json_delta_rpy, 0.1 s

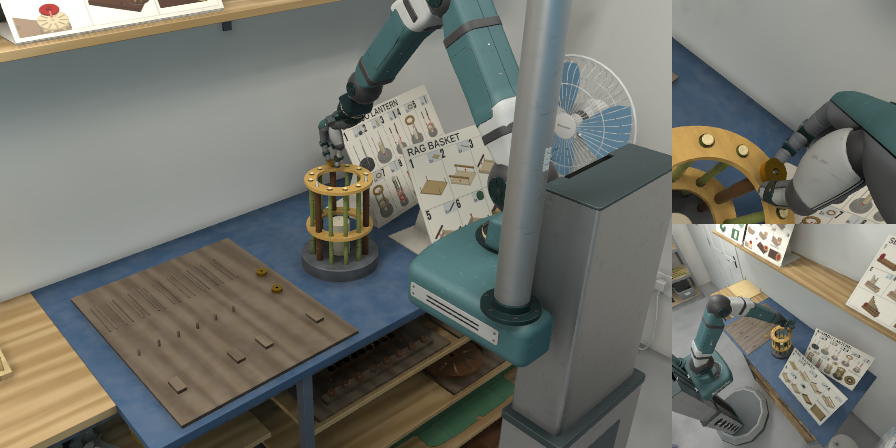R 636 -66 1098, 0 0 -100, 99 -14 0, 11, tips 14 29 125, 16 65 126, 7 44 70. Base. Camera -541 906 1764, 67 -56 -48, -65 -76 -2

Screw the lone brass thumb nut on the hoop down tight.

{"arm": {"grip": 0.16, "thumb": {"thumb_x": 0.3, "thumb_y": -2.3, "thumb_z": 0.0}, "index": {"index_x": 0.6, "index_y": 1.7, "index_z": 0.2}}}
